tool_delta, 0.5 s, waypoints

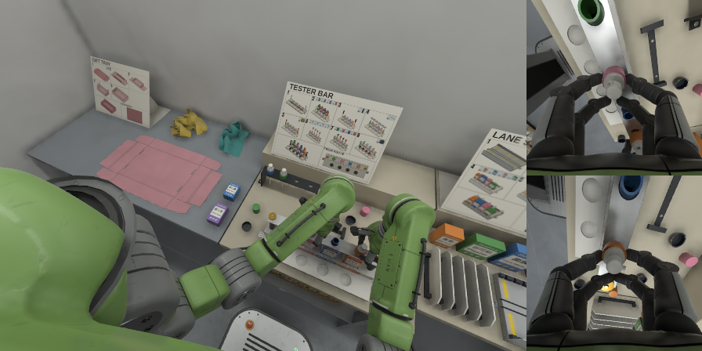R 329 703 233, 0 100 0, 18 0 98, 26, tips 18 -21 146, 18 22 146, -18 6 142, -18 -7 142. L 178 702 288, 1 100 0, 70 0 71, 27, tips 19 21 147, 18 -22 147, -18 -12 144, -18 11 144. Base. Camera 847, 0 80 60, 100 0 0

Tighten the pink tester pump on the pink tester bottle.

R508485501501501611484t500514495i500481493m500496498r500504498 L508485501500500611484t500492498i500511497m500501500r500500500 B500500500
